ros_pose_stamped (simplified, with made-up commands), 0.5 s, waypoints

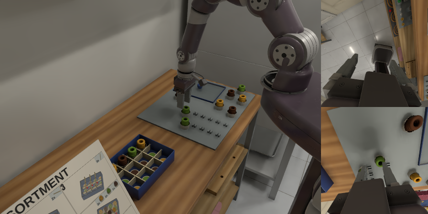R 196 -538 88, 1 0 -100, -85 -53 0, 46. L 425 230 267, 0 0 -100, 0 -100 0, 94. Base. Camera 682 311 727, -34 -75 -56, -91 40 0
right_pose: {position: {x: 0.1961, y: -0.5380, z: 0.0876}, orientation: {x: -0.875, y: 0.484, z: -0.003, w: 0.001}}
right_gripper: {position: 0.0457}
left_pose: {position: {x: 0.4253, y: 0.2304, z: 0.2674}, orientation: {x: -1.000, y: 0.000, z: 0.001, w: 0.001}}
left_gripper: {position: 0.0940}
base: {forward: 0.0000, left: 0.0000, turn_left: 0.000}

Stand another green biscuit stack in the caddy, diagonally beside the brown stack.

right_pose: {position: {x: 0.1788, y: -0.5469, z: 0.0792}, orientation: {x: -0.896, y: 0.444, z: -0.003, w: -0.004}}
left_pose: {position: {x: 0.4256, y: 0.2305, z: 0.2672}, orientation: {x: -1.000, y: 0.000, z: 0.001, w: 0.001}}
base: {forward: 0.0002, left: 0.0000, turn_left: 0.000}
